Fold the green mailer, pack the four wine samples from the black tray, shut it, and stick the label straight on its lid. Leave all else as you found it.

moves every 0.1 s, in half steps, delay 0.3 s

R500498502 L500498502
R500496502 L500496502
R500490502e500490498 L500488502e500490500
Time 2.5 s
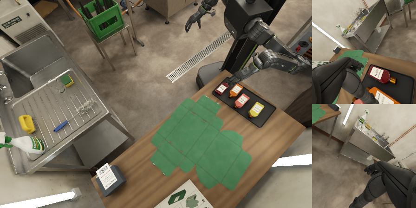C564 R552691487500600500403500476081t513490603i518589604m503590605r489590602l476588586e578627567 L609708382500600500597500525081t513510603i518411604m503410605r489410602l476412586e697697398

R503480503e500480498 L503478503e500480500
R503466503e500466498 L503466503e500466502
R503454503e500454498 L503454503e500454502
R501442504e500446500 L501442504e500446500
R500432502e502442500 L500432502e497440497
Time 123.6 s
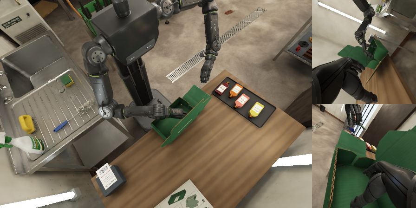C564 R513727331509599508600491502072t512497604i517581607m503582605r489583602l477580590e412687334 L564711389515583446567532567068t513501604i517421605m503420605r490420602l477419590e561634483

R487544482486552512500
R492538494488546511500
R496524499492532508500
R497522503495518505500t502501501
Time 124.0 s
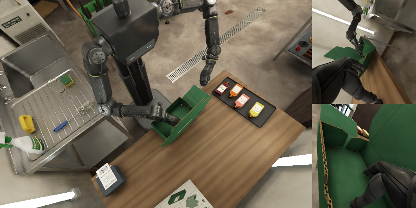C564 R508735323504600500597496475073t512496604i517581607m503582605r489583602l477580590e410691341 L565719389517584449572524565068t513501604i517421605m503420605r490420602l477419590e562639480

Ri500504498
Rt505502501i500505497
R494520499t505503501m499499501
Rt506504501i500504496
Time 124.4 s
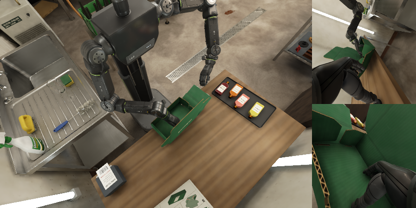C564 R509735323500600496592498461075t509494604i518581607m504583605r489583602l477580590e413693346 L564719389518584449572524565068t513501604i517421605m503420605r490420602l477419590e562639480

Rt506504501i500500499m498498501 L494504493
Rt507505501i500497501 L482522478500498500500
Ri500497502m497498501 L472536468500496500500t500499500r500502500l500502501
Rt508505501 L472534470t500492501i500503501m500502500
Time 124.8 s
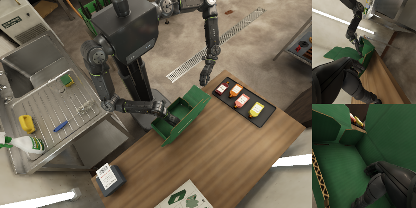C564 R508735323500600496592498461077t510494604i518585603m505583605r489583602l477580590e413693346 L564719389518584449572524565068t513501604i517421605m503420605r490420602l477419590e562639480

Rt508506502i500499501 L481522480t499498500i500502500
Rt508506502m498497502 Lt500491500i500504500m501501500
Rt508507502 Lt500502499i500500499m502497500
Rt509507502 Lt500501500i500500499m502498500r500503500l500502501
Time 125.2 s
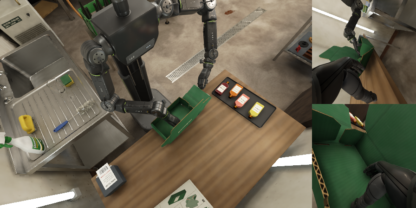C564 R508735323500600496592498461076t511494604i518583605m503583605r489583602l477581590e413693346 L561724385518584449571525566059t513497605i517424606m502426605r490422602l477421590e562644477

Lt500502500
Rt510508501m499497501 L489496490500502500500t500501500m502496500r500502500
L479478481494502508500i501497500
Rt511508501m499496501 L465460467487502515500t500502500i501494500m503493500r500498500l500499499
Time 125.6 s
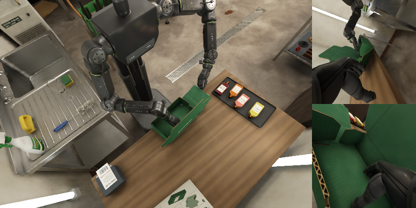C564 R508735323500600495592498461075t510495604i518582605m503583605r489583602l477581589e413693346 L561724385518584449570525566056t513497605i517427605m502428605r490424602l477423591e562644477

L452450454483502523500m503492500
Rt511509502 L441446444480502526500t500502500i501493500m503490500r500497500l500497499
Rt511509502 L432448434480502528500i500496500m503491500
Rt511510502m500496502 L429454427482504529500t500502500i500499500m504491500r500498500l499495498
